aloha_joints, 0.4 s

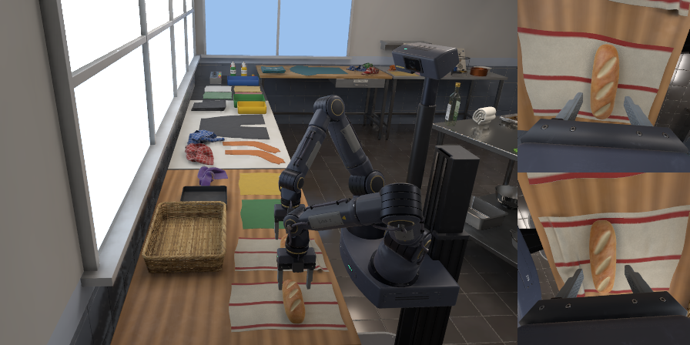R joints -24 33 4 112 -28 48 -39, 384 -55 80, 0 0 -100, 100 -4 0, 76. L joints 41 33 54 114 -54 62 -48, 406 227 78, 0 0 -100, -100 0 0, 76. Torso joints 490. Base. Camera 613 1289 905, -8 -92 -39, -100 7 2
[0.718, 0.574, 0.935, 1.989, -0.937, 1.090, -0.840, 0.69, -0.414, 0.577, 0.076, 1.954, -0.480, 0.843, -0.684, 0.69, 0.490, 0.000, 0.000, 0.000]

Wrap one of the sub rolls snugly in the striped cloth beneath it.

[0.719, 0.573, 0.936, 1.988, -0.934, 1.091, -0.842, 0.72, -0.413, 0.577, 0.076, 1.956, -0.481, 0.841, -0.685, 0.69, 0.490, 0.000, 0.000, 0.000]
